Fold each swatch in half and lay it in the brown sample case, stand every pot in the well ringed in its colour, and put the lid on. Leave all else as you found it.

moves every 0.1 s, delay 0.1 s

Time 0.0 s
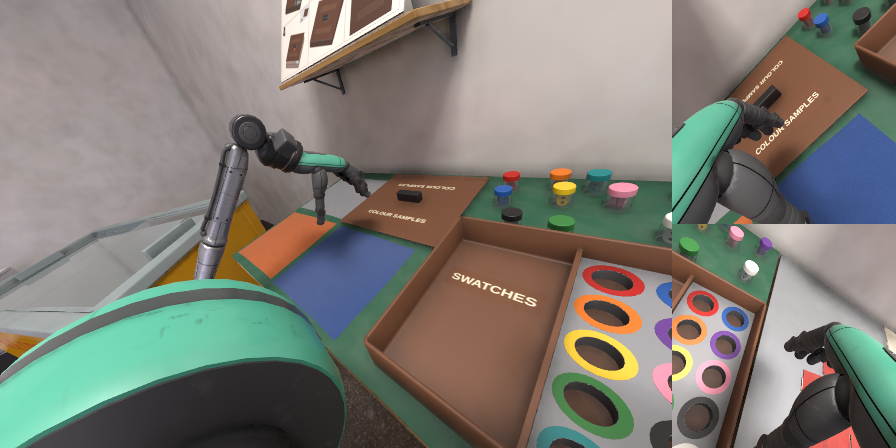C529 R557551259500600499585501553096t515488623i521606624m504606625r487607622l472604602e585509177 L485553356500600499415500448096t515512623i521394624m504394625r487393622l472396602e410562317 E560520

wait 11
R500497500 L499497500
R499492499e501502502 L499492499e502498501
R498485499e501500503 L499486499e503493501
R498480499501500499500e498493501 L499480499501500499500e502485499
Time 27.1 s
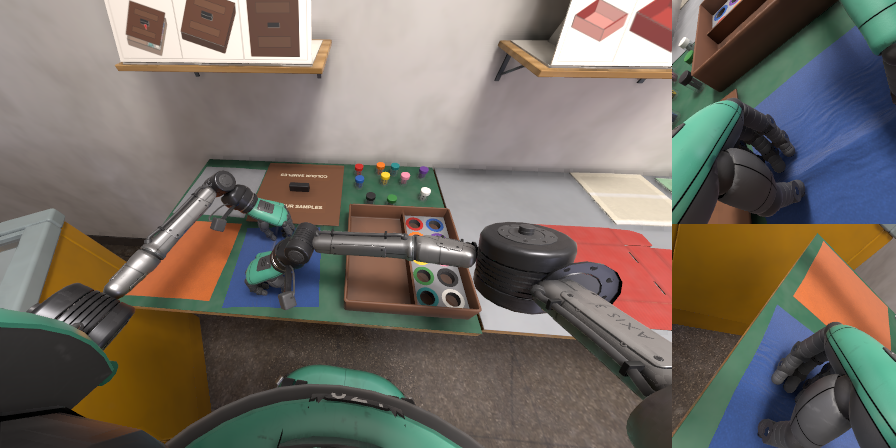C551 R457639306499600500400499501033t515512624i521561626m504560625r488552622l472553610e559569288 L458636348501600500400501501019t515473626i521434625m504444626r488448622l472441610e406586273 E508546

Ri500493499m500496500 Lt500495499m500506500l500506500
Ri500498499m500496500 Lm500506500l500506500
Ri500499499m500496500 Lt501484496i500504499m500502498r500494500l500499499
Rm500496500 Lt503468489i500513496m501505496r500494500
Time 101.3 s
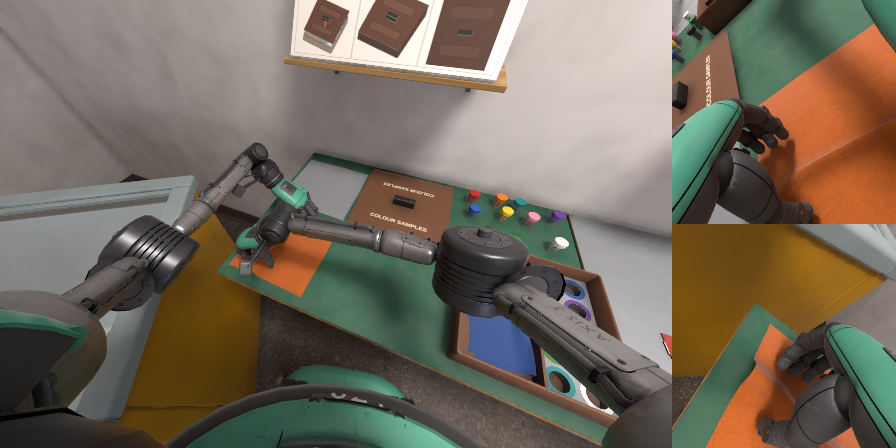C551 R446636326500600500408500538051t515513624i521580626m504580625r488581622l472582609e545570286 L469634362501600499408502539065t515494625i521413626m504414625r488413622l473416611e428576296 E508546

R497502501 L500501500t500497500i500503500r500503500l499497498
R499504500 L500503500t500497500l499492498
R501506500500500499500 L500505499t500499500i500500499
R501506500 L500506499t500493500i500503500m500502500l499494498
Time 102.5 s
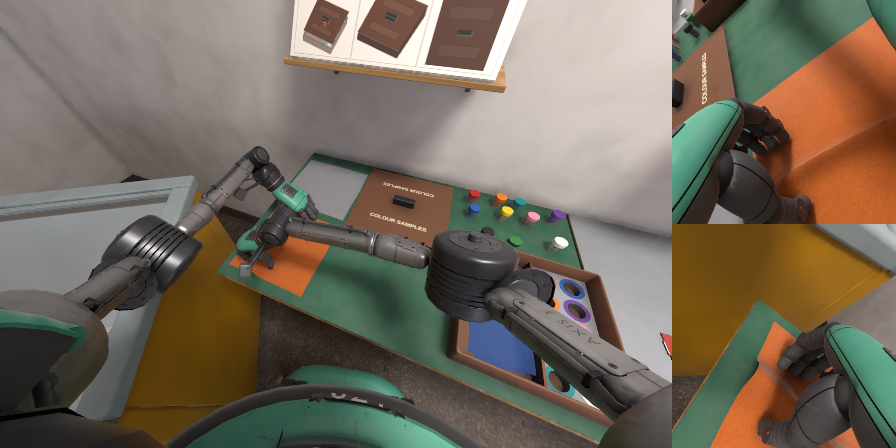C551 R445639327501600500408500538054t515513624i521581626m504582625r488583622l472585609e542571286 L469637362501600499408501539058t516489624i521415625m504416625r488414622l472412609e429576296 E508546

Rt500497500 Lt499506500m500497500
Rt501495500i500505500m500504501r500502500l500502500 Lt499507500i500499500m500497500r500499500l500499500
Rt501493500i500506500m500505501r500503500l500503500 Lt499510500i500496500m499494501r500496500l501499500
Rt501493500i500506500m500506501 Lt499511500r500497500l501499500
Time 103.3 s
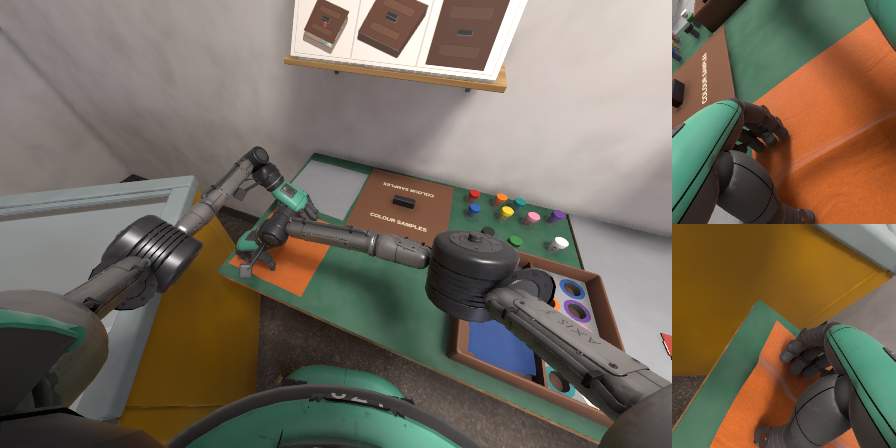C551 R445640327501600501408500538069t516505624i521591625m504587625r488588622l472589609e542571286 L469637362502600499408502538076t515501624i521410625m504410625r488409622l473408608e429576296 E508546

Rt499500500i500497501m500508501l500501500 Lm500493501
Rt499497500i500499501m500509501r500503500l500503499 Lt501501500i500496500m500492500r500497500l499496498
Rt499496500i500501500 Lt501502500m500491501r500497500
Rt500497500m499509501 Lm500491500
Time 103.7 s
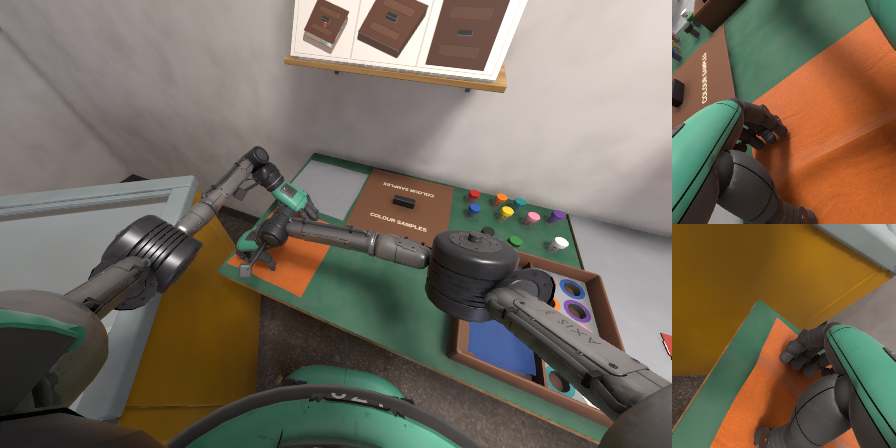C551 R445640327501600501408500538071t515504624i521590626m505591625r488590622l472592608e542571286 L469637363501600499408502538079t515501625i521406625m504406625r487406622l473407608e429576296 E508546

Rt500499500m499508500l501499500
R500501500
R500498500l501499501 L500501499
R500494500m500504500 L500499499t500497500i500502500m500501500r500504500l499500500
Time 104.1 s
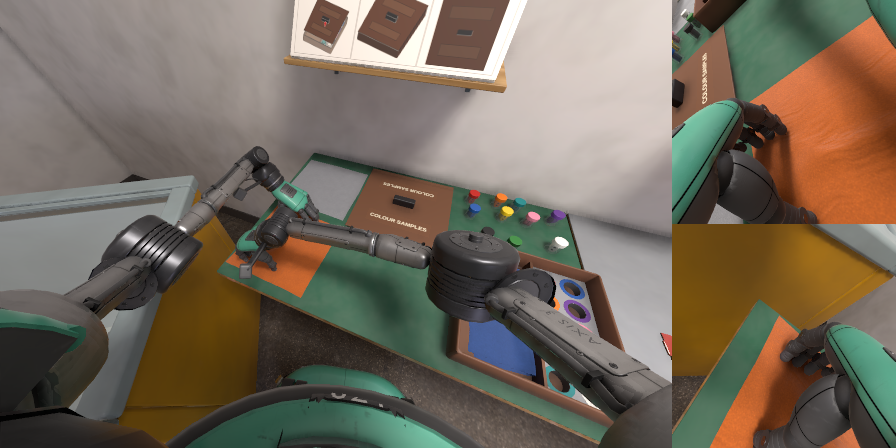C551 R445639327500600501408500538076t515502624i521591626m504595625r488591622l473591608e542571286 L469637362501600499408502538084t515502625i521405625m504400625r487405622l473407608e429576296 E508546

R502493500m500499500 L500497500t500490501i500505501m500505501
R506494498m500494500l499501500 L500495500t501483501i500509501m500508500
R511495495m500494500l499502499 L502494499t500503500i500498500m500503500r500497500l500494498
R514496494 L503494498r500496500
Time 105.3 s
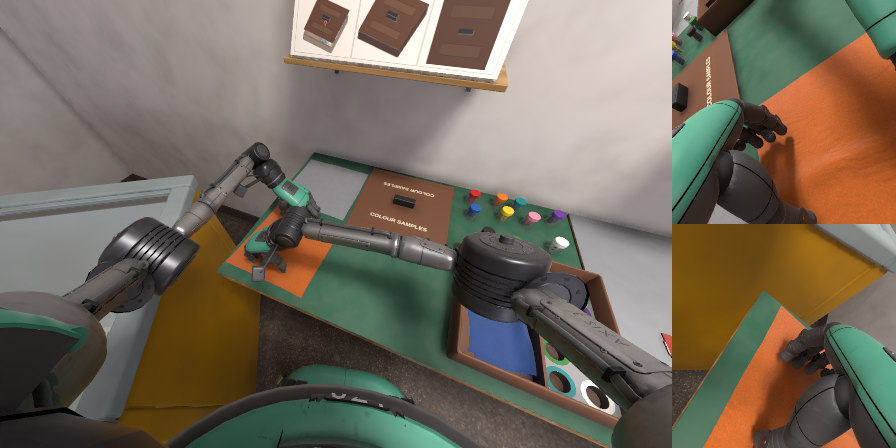C551 R453636323501600500408501538074t515502624i521591626m504592625r488591622l473590609e552572286 L470634361501600499408502539081t515501624i521405626m504405625r487405622l473405607e428577295 E508546

Rt500502500m500498500r500498500l500499500 Lt500491501i500504500m500503500r500505500l500503501
R500500500500501500500t500502500i500499500r500497500 L501500499500501500500t500497500m500504500l499500500
Rt500508500i500496500m500497500r500495500l500497500 Lt500497500i500501500m500502500r500505500l499501500
R500501500500501500500t500504500i500496500m500495500r500496500 L501501499500501500500t500492500i500504500m500503500
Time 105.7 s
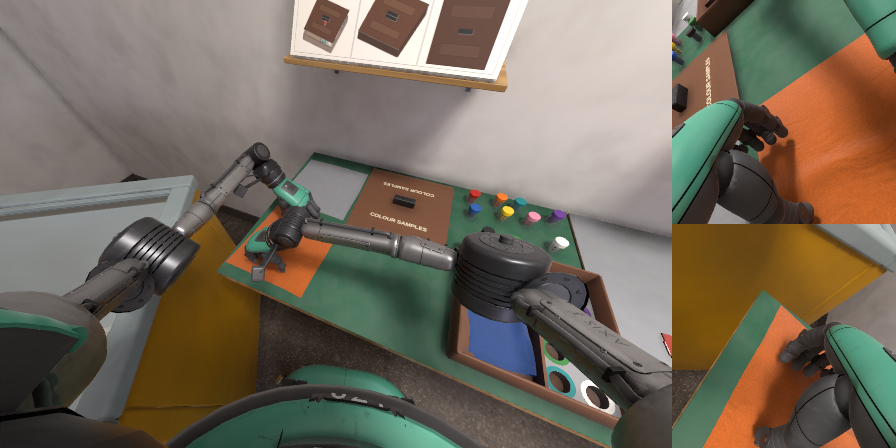C551 R453636323501600500408501539066t515507624i521588625m504589625r488587622l473588609e552572285 L470634361501600499408502539071t515495625i521409626m504409625r488410622l473411609e428577295 E508546

R500501500500501500500i500499500m500499500r500496500l500497500 L501501500500501500500t500498500m500504500r500504500l499502500
R500501500500502500500t500508500i500495500m500496500r500497500 L501501500500502500500t500497500m500505500r500504500
Rt500504500m500496500r500496500l500496500 Lt500498500i500504500m500505500r500505500l499500499
R500500500500502500500m500495500 L501500499500501500500i500504500m500505500r500504500l499498499
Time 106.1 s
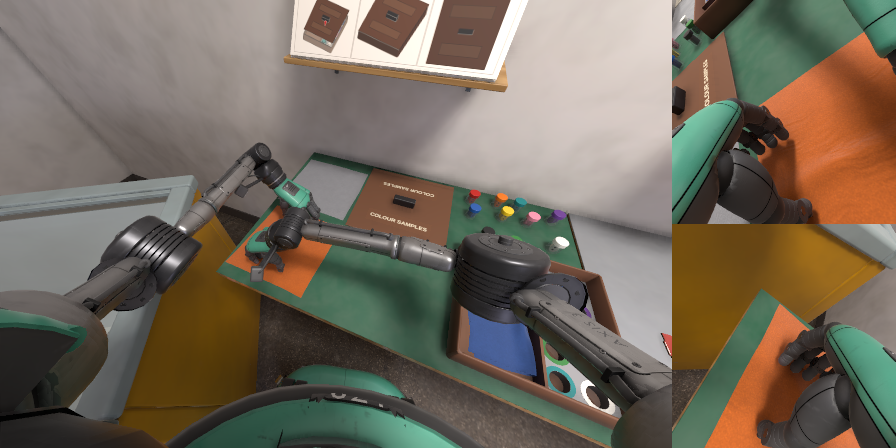C551 R453637323501600500409501541054t515515625i521583626m504584625r488583622l473584609e552573285 L471634361501600499409502541062t515491625i521413626m504414625r488415622l473417611e429576296 E508546

Rt500501500i500495500m500495500r500496500l500496500 L501500499500502500500i500504500m500505500r500505500l499497498
R500501501500501500500t500499500i500499500m500499500 L501501499t500497500i500504500m500505500r500504500l499497498
R500501501500501501500t500505500i500497500m500499500r500495500l500496500 L501501499500502500500i500504500m500505500r500505500l499492498
R500501500500502501500t500501500i500498500m500498500r500498500 Lt500497500i500505500m500505500r500504500
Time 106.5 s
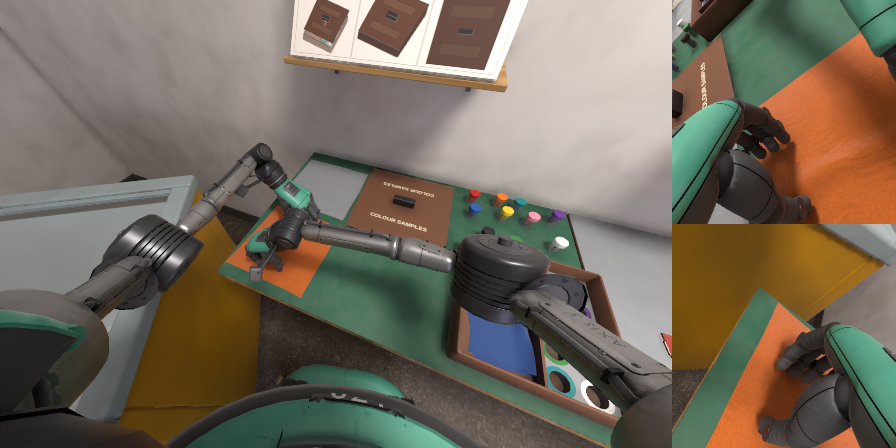C551 R453637324501600500409501542050t515515625i521580626m504581625r488579622l473581609e552573285 L471635361501600499410502543054t515488625i521418626m504420625r488420622l473417611e430576296 E508546

R500500500500502500500t500504500i500495500m500495500r500495500l500496500 L501500500500501500500t500497500i500505500m500505500r500505500
Rt500504500i500495500m500495500 L501500500500501500500t500496500i500505500m500505500r500504500
Ri500496500m500495500l500498500 Lt500496500i500505500r500503500
R500500500500501500500t500503500m500499500 L500500499500501500500t500496500
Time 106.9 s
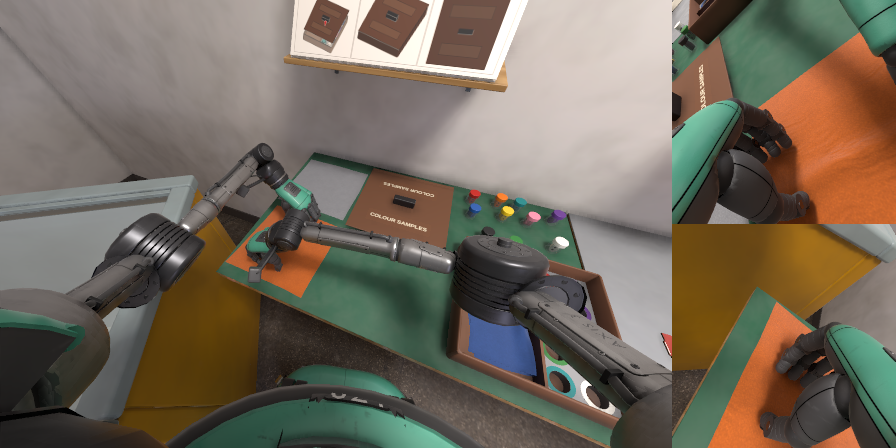C551 R453637324500600500410500544041t515519625i521575626m504576625r488574622l473576609e552573285 L471635361501600499410502544044t515484625i521424626m504426625r488425622l472410609e431576297 E508546

Rt501510498i500494499m500497499 L500500499500501500500
R499501500t500501500i500499500m500498500 L500501499t500491498i500505499m500503499
R500503500t500498500 L500503500t500498500i500502500m500501500l500505500
R500504500 L500504500i500499500l500514501
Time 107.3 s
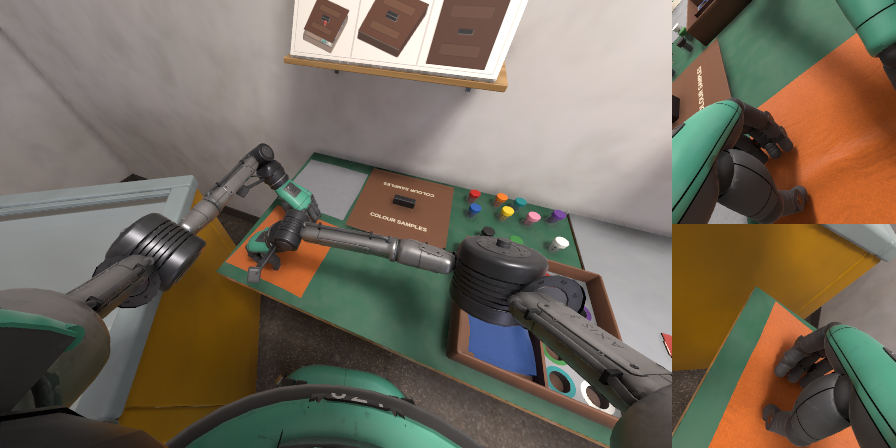C551 R452637324500600500411500545032t516525624i521571625m504573625r488573622l473576609e552573285 L471635361501600499411502545034t515477624i521429625m504428625r488426622l472410609e431576297 E508546

R500504500 L500504500i500498500m500499500
R500503500 L500503500t500501500m500499500l500507500
R500503499 L500503500l500503499
R500502500
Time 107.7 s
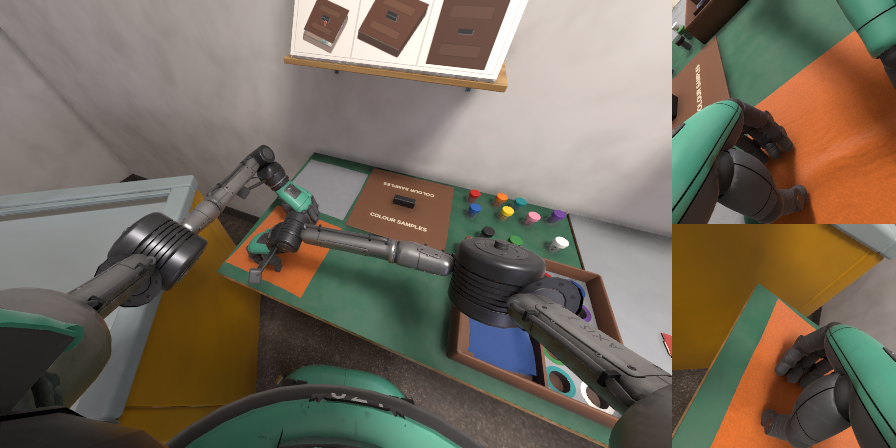C551 R453639324500600500411500545036t515521624i521572625m504573625r488573622l473576609e551574284 L471636361501600499411502545036t515479624i521428625m504427625r488426622l472424610e431575297 E508546

L500503499
Rt500502500i500497500m500497500r500497500l500497500 Lt499498500i500502500m500502500r500503500l500503500
Rt500504500i500495500m500495500r500495500l500495500 Lt500495500i500504500m500505500r500505500l500506500
Ri500495500r500495500l500495500 Li500504500r500506500
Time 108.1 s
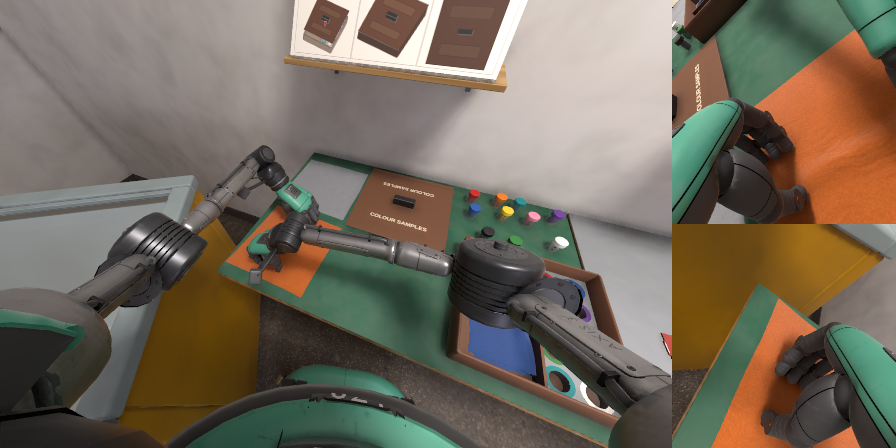C551 R452639324500600500411500545034t515522624i521571626m504570625r488571622l473573609e551574285 L471636361501600499411501545034t515478624i521429625m504429625r488429622l472428609e431576297 E508546

Rt500504500i500494500m500495500r500495500l500495500 Lt500495500i500504500m500505500r500506500l500505500
Rt500504500i500493499m500495500r500495500l500495500 Lt500494500i500504500m500505500r500506500l500505500
Rt500504500i500492499m500495500r500495500l500495500 Li500504500m500505500r500506500l500505500
Rt500504500i500493499m500495500r500495500l500495500 Lt500493499i500504500m500505500r500506500l500505500
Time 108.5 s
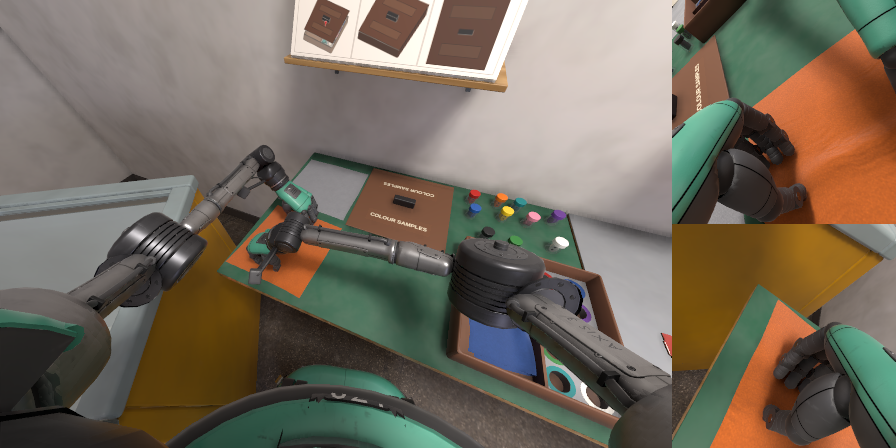C551 R452639324500600500411500545025t515526624i521567626m504565625r488565622l473568609e551574285 L471636361501600499411501545028t515477625i521434625m504435625r488435622l472433609e431576297 E508546

Rt500504500i500495500m500495500r500495500l500495500 Lt500498499i500504500m500505500r500506500l500505500
Rt500505500i500496500m500495500r500495500l500495500 Li500504500m500505500r500506500l500505500
Rt500505500i500496500m500495500r500495500l500495500 Li500505500m500505500r500506500l500505500
Rt500506500i500495500m500495500r500495500l500495500 Li500505500m500505500r500506500l500505500
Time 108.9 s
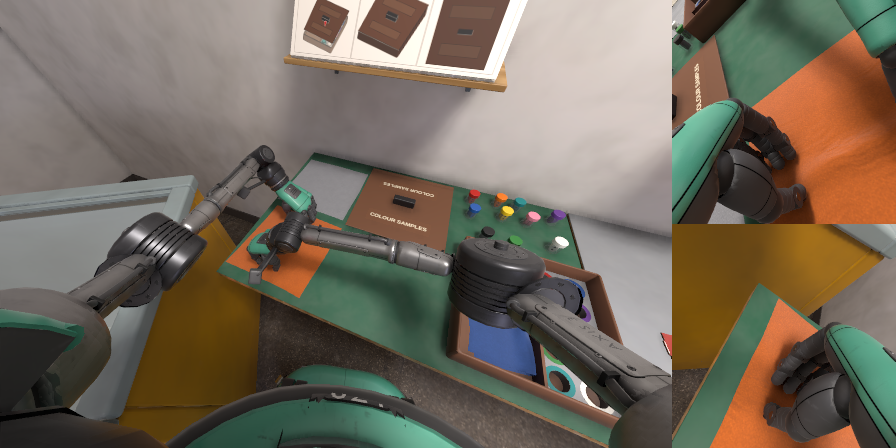C551 R453639324501600500411501545016t515528625i521560625m504558625r488559622l473561609e551574285 L471636361501600499411501545023t515478625i521439625m504441625r488443622l472440609e431576297 E508546

Rt500507499i500495500m500495500r500495500l500495500 Li500505500m500505500r500506500l500505500
Rt500503499i500495500m500495500r500495500l500495500 Li500506500m500505500r500506500l501505500
Ri500495500m500495500r500495500l500495500 Li500506500m500505500r500506499l501505500
Ri500495500m500495500r500495500l500495500 Li500507499m500506499l500505500
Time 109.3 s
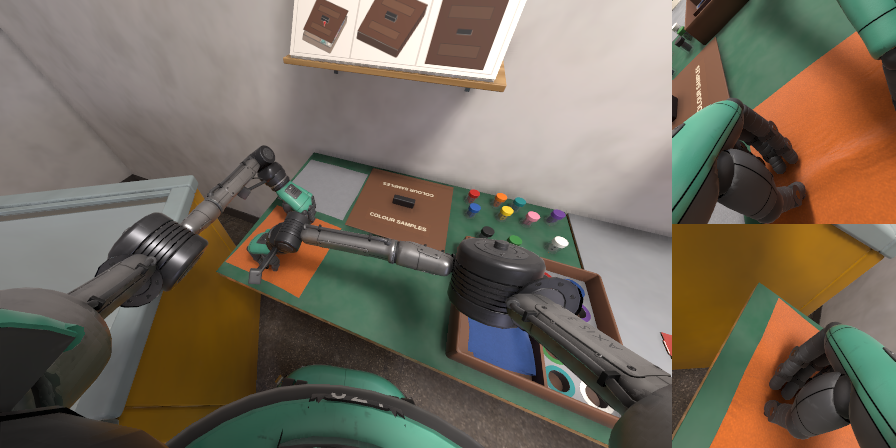C551 R452639324501600500411501545007t515530625i521553626m504552626r488552622l472554609e551574285 L472636361501600499411502545015t515475624i521443626m504447626r488451622l473447609e431576297 E508546

Ri500494500m500495500r500495500l500495500 Li500503499m500506500l500504500
Rt500502500i500497499m500499500l500496500 Lt500497500i500505499m500501500l500503500
Rt500510498i500495498m500497498 Lt500489498i499510497m500501499
Rt501518495i499494497m501496497 Lt501481496i499515496m500503498
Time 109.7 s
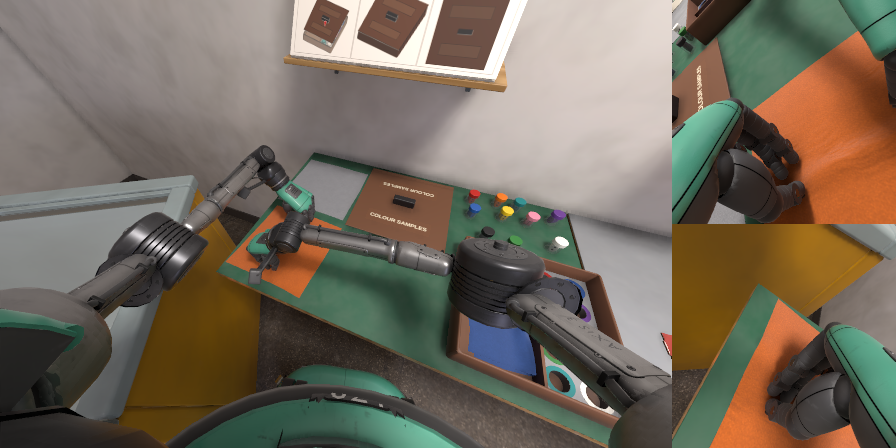C551 R452639324500600500411500545000t515532624i521547624m504549626r488548622l472550609e551574285 L472636361502600499411502545011t515474624i521443627m504451625r488453621l472451609e431576297 E508546

Rt502522493i499493497m501494497 Lt502479494i499516494m500505497
Rt502520493 Li499514495m500505498
Ri500493497m500496499 Lt501489496i499509496m500504499
Rt503518493
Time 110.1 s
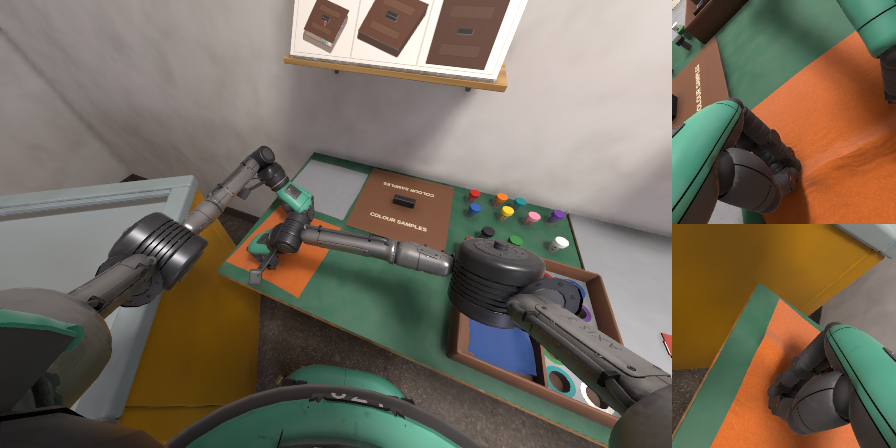C551 R453639324501600500411501545000t514538624i521546624m505545624r488547622l472549609e551574284 L472637361501600499411502545000t515460621i522454624m504455624r488453621l472451609e431576297 E508546

Rt503519493i499492496 Lt502488496i498510495m501504499
hold
Ri498492496
Ri499491496 Lt502488496
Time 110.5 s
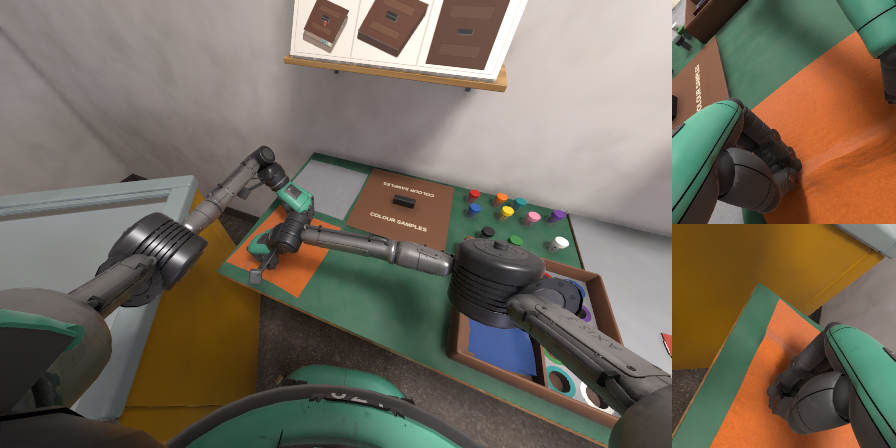C551 R453639324500600500411500545000t514539623i521547624m504545624r488547622l472549609e551574284 L472637361501600499411502545000t515460622i522453624m505455624r488453621l472451609e431576297 E508546

hold
L500500500
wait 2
R500500500
hold
R500499500t504525489i498485493m501494497 L500499500t503480491i497515493m500506497
R500497500t504527487i497484492m501494496 L500497500t504478490i497516492m500507496
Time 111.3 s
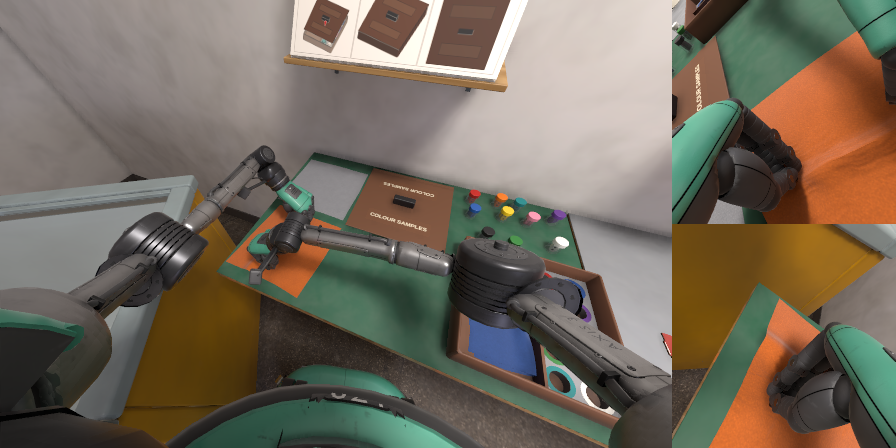C551 R453639324500600500411500545000t515539623i521547625m504545624r488547622l472549609e551574284 L472637361501600499411502545000t515459622i522453625m505455624r488453621l472451609e432575297 E508546

R500495500t504527487i498484492m500493496 L500495500i497517492
R500494500 L500494500t504479490
R500495500t503525488i498486493m498494496r500501500l500501500 L500495499t504481491i498515493m502504497r500499500l500499500
R500497500t502514494i499495497m497500498r500505500l499505500 L500497500t503491497i499505497m501498499r500495501l499495500
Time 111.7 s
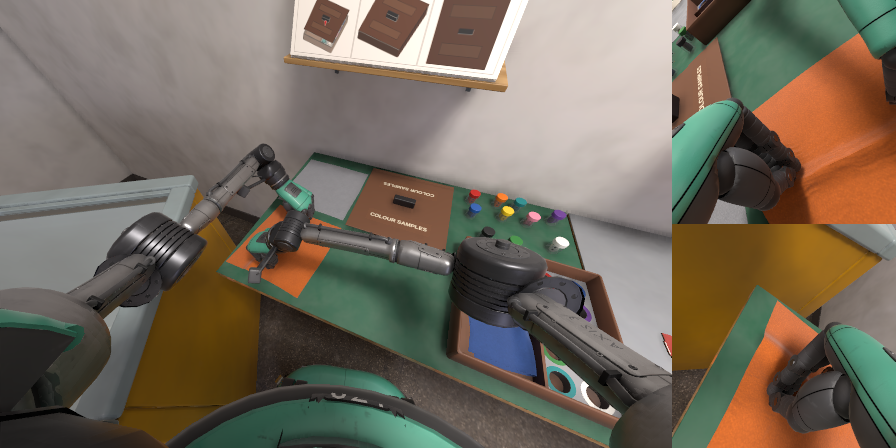C551 R453638324500600500411500545000t515540623i521547625m507545625r488547622l472549609e552574285 L472635361501600499411502545000t514457622i521453625m503456624r488453621l472451609e431575297 E508546

Rt500500499i500507500m497509500r500508500l500507500 L500498500t502502502i500492502m500491501r500492500l499493500
Rt500492501i501513501m499513502r500512500l500511500 Lt501510502i501487501m499486501r500487501l500488500
Rt500493502i501509501m499511502r500507500l500506500 Lt500509502i501491500m500490501r500492500l500494500
R500499500t500490502i501510501m499511501r500509500l500507500 L500499499t500511501i500491499m500490500r500491500l500492500
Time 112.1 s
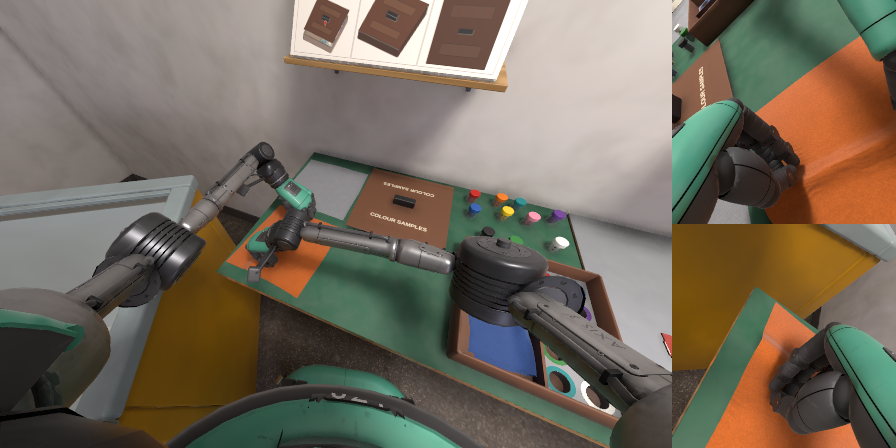C551 R453637324500600500411500545000t515539623i521554625m504553625r488555622l472556609e552573285 L472634361501600499411502545000t515459623i521445626m504447625r488445622l472444609e431575297 E508546

R499499500t500495501i500505500m499506500r500505500l501506500 Lt500504501i500497500m500496500r500497500l501496500
R499499500500501500500t500493500i500506500m500507500r500507500l500508500 L499498500t500507500i500494500m500493500r500493500l500492500
Rt500498500i499502500m500502500r500503500l500505500 L499498500501501500500t500504500i500496500l500494500
Rt500495500i500505500m500505500r500506500l500507500 L500498500t500506500i499494500m500494500r500493500l500493500
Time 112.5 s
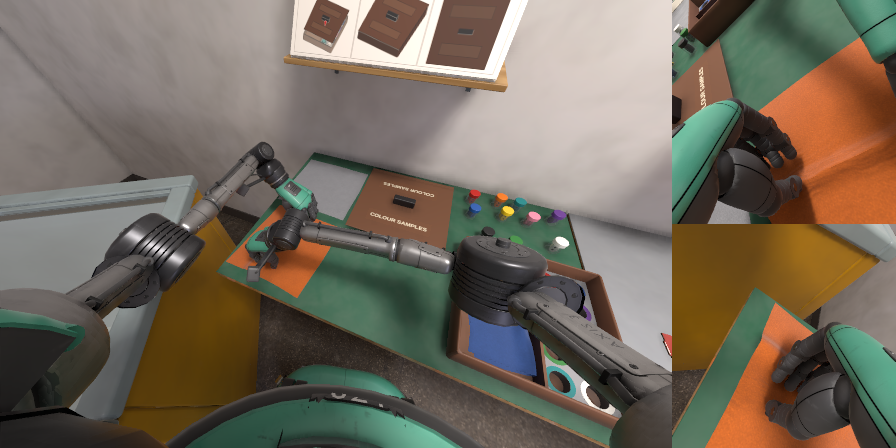C551 R452637324500600500411500546020t515529624i521565626m504565626r488565622l472566609e552573285 L472634361501600499411502545019t515470624i522436626m504436625r488436622l472434609e430576297 E508546

Rt500497500i500503500m500503500r500503500l501504500 Lt500503500i499497500r500497500l500497500
R499499501t500494500i500506500m500506500r500506500l500506500 L500498500t500506500i500494500m500494500r500495500l500494500
Rt500497500i500503500m500503500r500502500l500502500 L500497500i500496500l500496500
Rt500493500i500506500m500506500r500506500l500506500 Lt501506500i500494500m500494500r500494500l500494500
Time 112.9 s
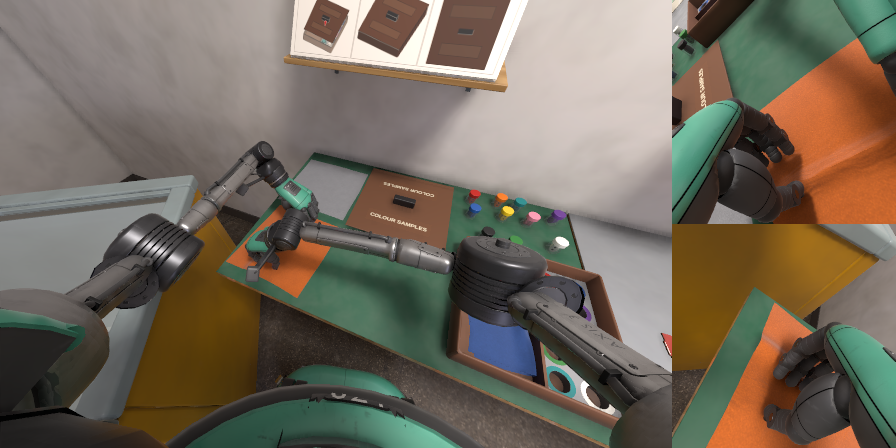C551 R452637324500600500411500546028t515525624i521569626m504569626r488569622l473572609e551573285 L472633361501600499411501546029t514475624i521431625m504431625r487431622l472429609e430576296 E508546

Rt500497500i500503500m500503500r500503500l500503500 L500498500m500497500
Rt500493500i500506500m500506500r500507500l500506500 Lt500506500i500494500m500495500r500494500l500494500
R499499500500501500500t500497500i500503500m500502500r500503500l500502500 L500498500i500496500
Rt501493500i500506500m500506500r500506500l500506500 L500498499t500506500i500495500m500494500r500495500l500495500
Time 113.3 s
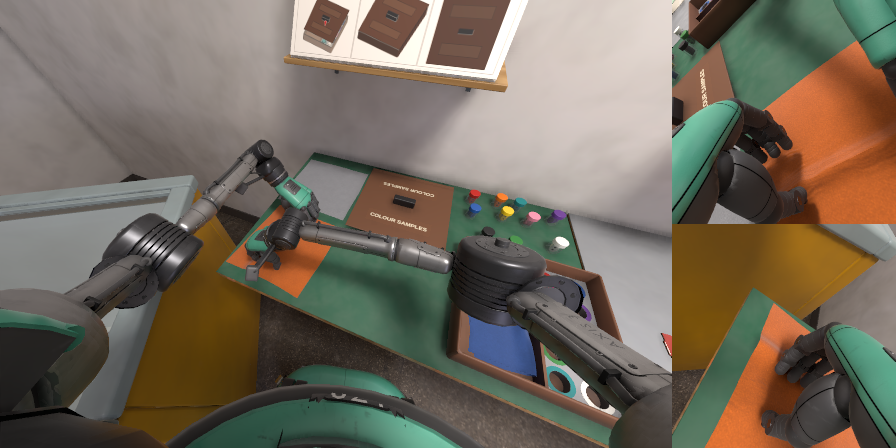C551 R452637325500600500411500546039t514520624i521574626m504574626r488575622l472577609e551573285 L472632361501600499411501546041t515481624i521425626m504425625r487424622l472422609e430576297 E508546

Rt501497500i500503500m500503500r500502500l500503500 L500498499500501500500
Rt500493500i500507500m500507500r500506500l500507500 Lt500506500i500494500m500494500r500495500l501496500
Rt500497500i500503500m500503500r500503500l500502500 L501498500t500504500i500496500m501497500l500496500
R500500501t500493500i500506500m500507500r500507500l501504500 Lt500506500i500494500m501495500r500494500l500494500
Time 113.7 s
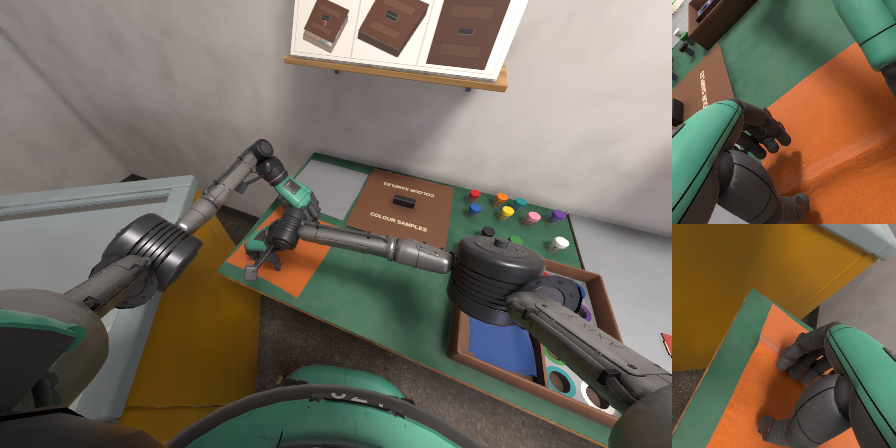C551 R452637325501600500411501546051t515514624i521580626m504580626r488580622l472583609e551573285 L472632361501600499412501547053t515487624i521419626m503419625r487419622l472417609e430575297 E508546

Rt500497500i500502500m500503500r500503500l500502500 Lt500503500i500497500m500497500r500496500l500496500
R499499500t500493500i500507500m500507500r500507500l500506499 L500499500t500506500i500495500m500494500r500494500l500496499
R499500500 Li500496500
R500502500
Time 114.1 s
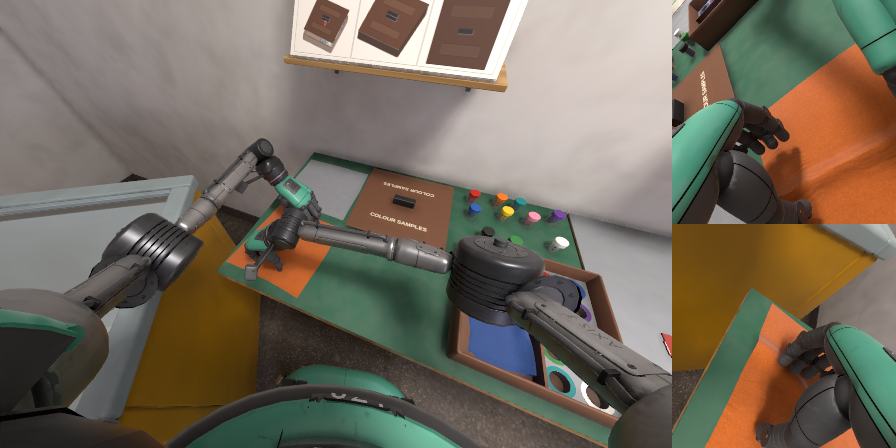C551 R452637325500600500411501546063t515508625i521585626m503586626r488586622l472588609e551573285 L472632361501600499412501547064t515493624i521414626m504414625r487413622l472411609e430575297 E508546

R500504500l500502500
R500505500
R500505500
R501506499
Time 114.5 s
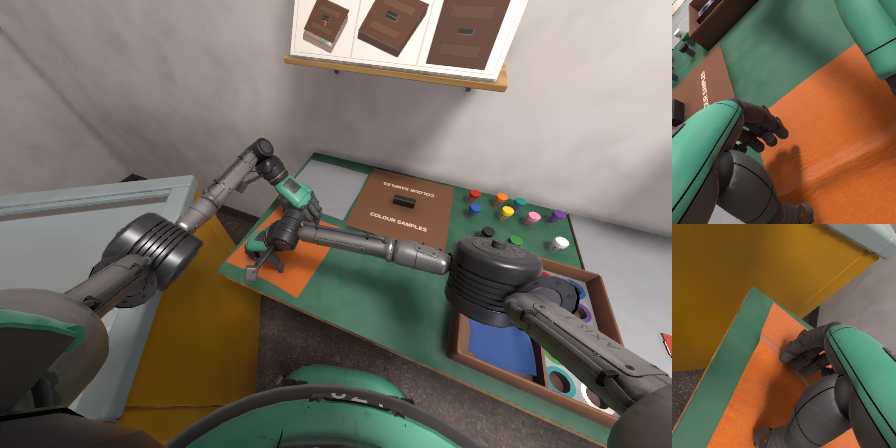C551 R451638325500600500411500546070t515504624i521590626m503590626r488590622l472592608e550574284 L472631361501600499412501547070t515496624i521411626m504411625r487410622l472409608e430575297 E508546

R500505499
R500505499m501500500
Rm501500500
R501505499
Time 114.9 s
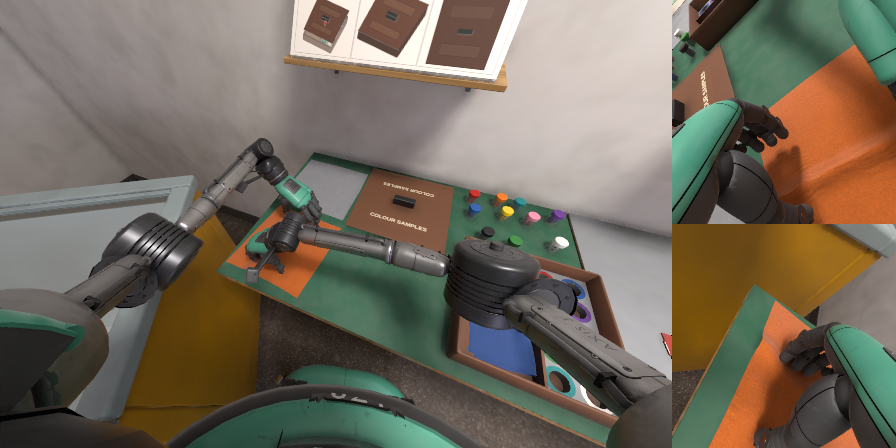C551 R451639325500600501411500546070t515504624i521590626m503589625r488590622l472592608e550574284 L472631361501600499412501547070t515496624i521411626m504411625r487410622l472409608e430575297 E508546

Rt500505500i500497500m501495500r500495500l500493501
hold
Rl500494500
Ri500497499r500495500l500496500
Rt500506500r500495500l500495500
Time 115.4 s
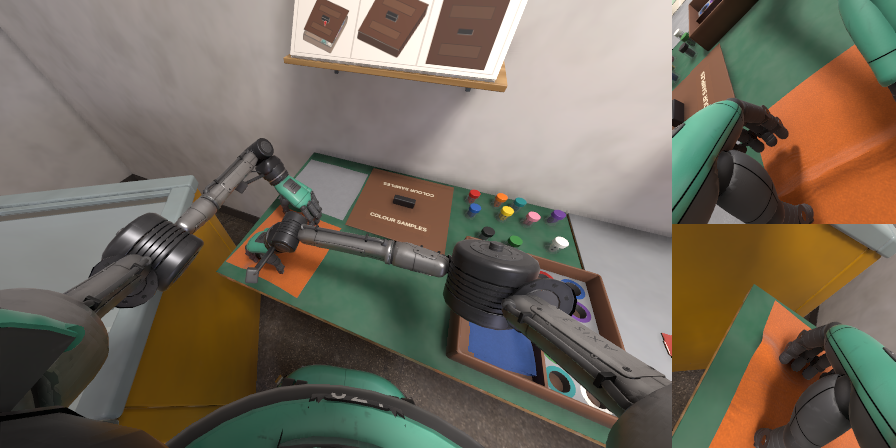C551 R451639325500600501411500546069t515504624i521588626m503589625r488585622l472584609e550574284 L472631361501600499412501547070t515496624i521411626m504411625r487410622l472409608e430575297 E508546

Ri500496500m501500500r500495500l500495500
Ri500494500r500495500l500495500
Rt500501500r500495500l500495500
Rt500501500i500495500r500495500l500495500
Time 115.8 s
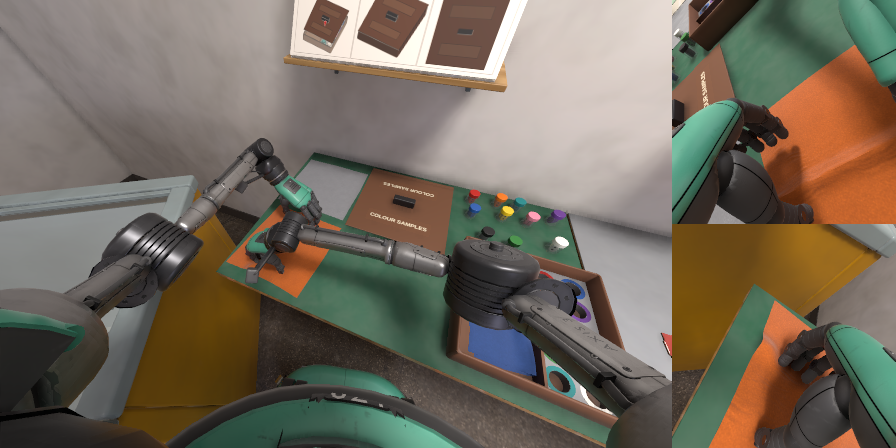C551 R451639325500600500411500546067t515505624i521583625m504589625r488579622l472578609e550574284 L472631361501600499412501547070t515496624i521411626m504411625r487410622l472409608e430575297 E508546

Ri500495500r500495500l500495500
Ri500495500r500495500l500495500
Ri500495500r500494500l500495500
Rr500494500l500495500
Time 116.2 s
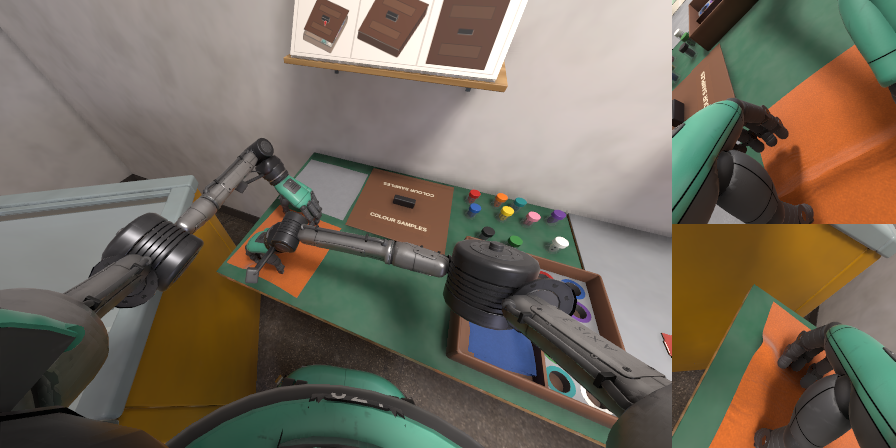C551 R451639325500600500411500547066t515504624i521582625m504588625r488573622l472572609e550574284 L472631361501600499412501547070t515496624i521411626m504411625r487410622l472409608e430575297 E508546

Rr500494500l500495500
Rr500494500l500495500
Rt501508500i500497500m500499500r500511500l500513500
Rt501521499i500491499m500495500r500514500l501516500
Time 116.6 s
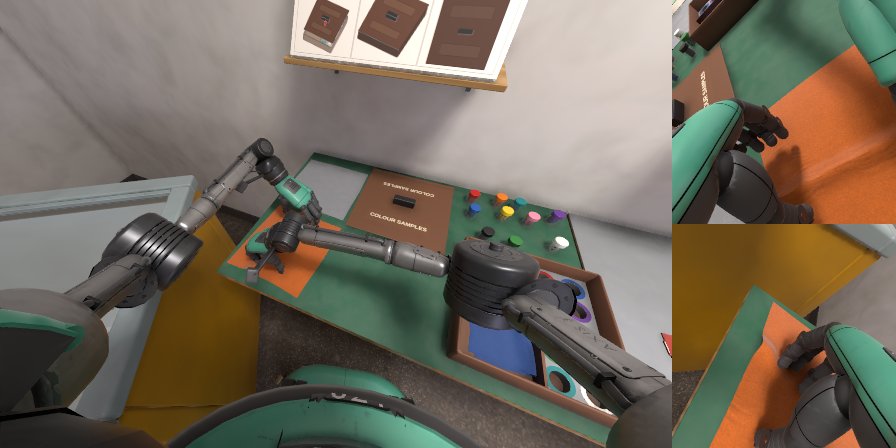C551 R451639325500600500411500547066t515504624i521581625m504588625r488565622l472565609e550575284 L472631361501600499412501547070t515496624i521411626m504411625r487410622l472409608e430575297 E508546

Rt502533496i500484498m500492499
Rt503536494i500482497m500489499r500503499l501503499
Rt503534493i499485497m500489499r500495500l500495500
Rt502522494i499488498m500487499r500490500l500491500
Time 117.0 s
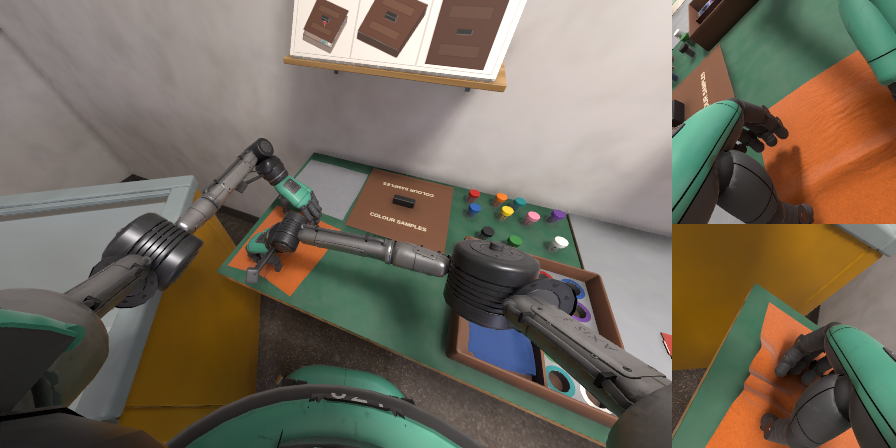C551 R451640325501600500411500546033t515526622i521567623m504582624r488579622l473581609e550574284 L471631361501600500412501547070t515496624i521411626m504411625r487410622l472409608e429575297 E508546

Ri500490498m500487499r500490500l500490500
Rt500506498i500491498m500487499r500491500l500491500
Rt500508497i500490498m500489499r500493500l500493500
Rt501508497i500489497m501492499r500494500l500494500
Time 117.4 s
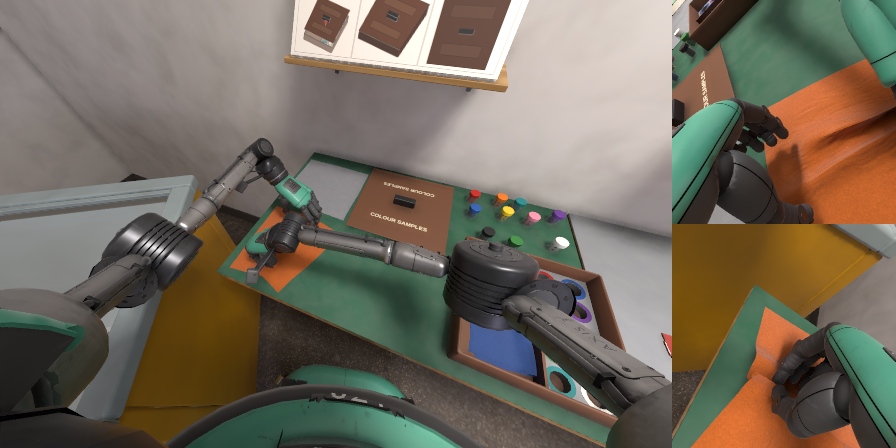C551 R451640325500600500411500546005t517545618i521559623m504570623r488568622l473569609e550575284 L472631361501600499412501547070t515496624i521411626m504411625r487410622l472409608e430575297 E508546

Rt501509497i500488497m501495500r500495500l500495500
Rt501511496i499486496m500496500r500495500l500495500
Rt501511496m500497500
Rt501513495i499485495m500496500r500496500l500496500
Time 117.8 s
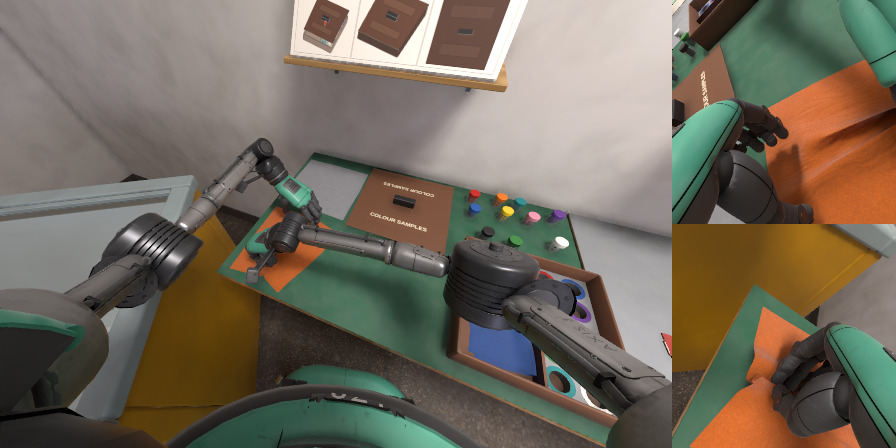C551 R451640325500600500411500546000t516545619i521558624m504561623r488560622l472562609e550575284 L472631361501600499412501547070t515496624i521411626m504411625r487410622l472409608e430575297 E508546

Ri499484494m500496499r500497500
Rt502514494i499483494m500496499r500497500l500497500
Rt502515493i499482493m500496499r500497500l500497500
hold
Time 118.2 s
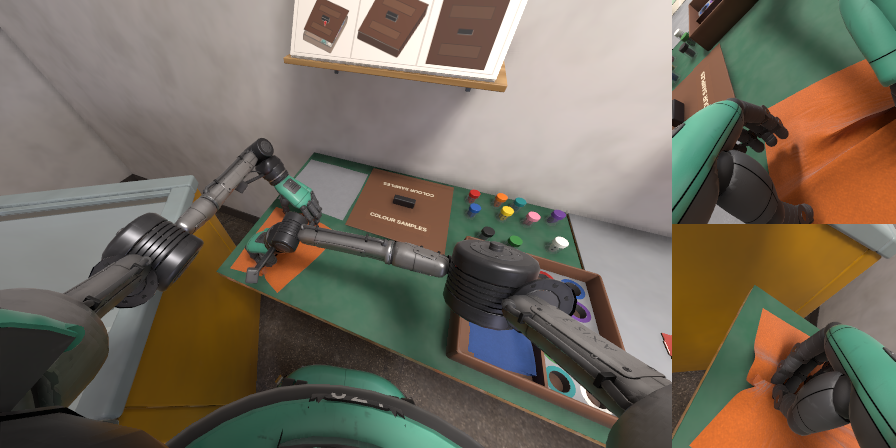C551 R451639325500600500411500546000t516546619i521558625m504558623r488557622l472558609e550575284 L472631361501600499412501547070t515496624i521411626m504411625r487410622l472409608e430575297 E508546

Ri499482493r500498500 L499501500
Rt502516493i498481493m500496499l500499500 L499503500
Rr500498500 L499505500
Rt503517492m500496499l500498500 L500507500
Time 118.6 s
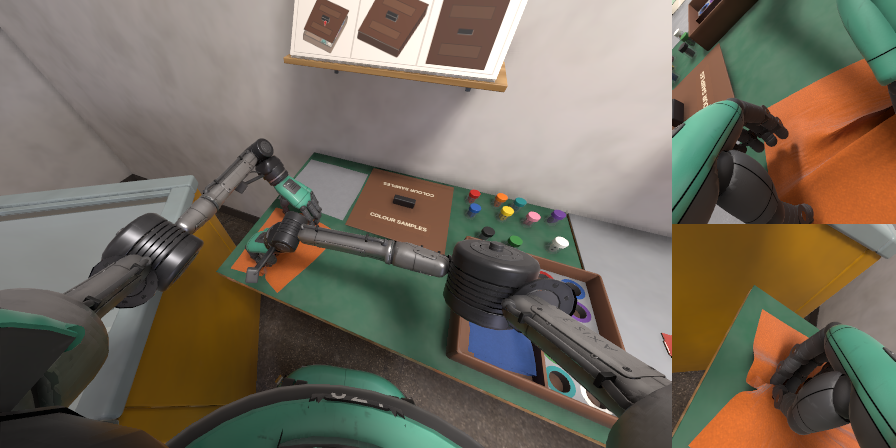C551 R451639325500600500411500546000t515546620i520557625m504557623r488554622l472556609e550574284 L471632361501600499412501547070t515496624i521411626m504411625r487410622l472409608e430575297 E508546

Ri501480492m500495498r500498499 L500508500
Rt504518491 L499508500
Rl500499500 L499508500
Rt503517492i493484493r500499500l500499500 L499508500
